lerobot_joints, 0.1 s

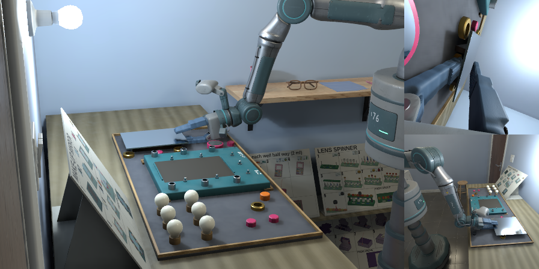R joints 27 79 87 -28 -64 97, 749 -253 51, 97 -2 -22, 22 -1 97, 19. Torso joints 356. Base. Camera 1192 1431 663, -28 -90 -34, -96 29 1
{"j1.pos": 27.3, "j2.pos": 79.0, "j3.pos": 86.8, "j4.pos": -28.2, "j5.pos": -64.5, "j6.pos": 97.0, "grip.pos": 21, "t1.pos": 355.9, "forward.pos": 0.0, "left.pos": 0.0, "turn_left.pos": 0.0}

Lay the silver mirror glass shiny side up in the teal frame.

{"j1.pos": 27.1, "j2.pos": 78.9, "j3.pos": 86.4, "j4.pos": -28.1, "j5.pos": -64.0, "j6.pos": 97.3, "grip.pos": 0, "t1.pos": 355.6, "forward.pos": 0.1, "left.pos": -0.2, "turn_left.pos": 0.0}
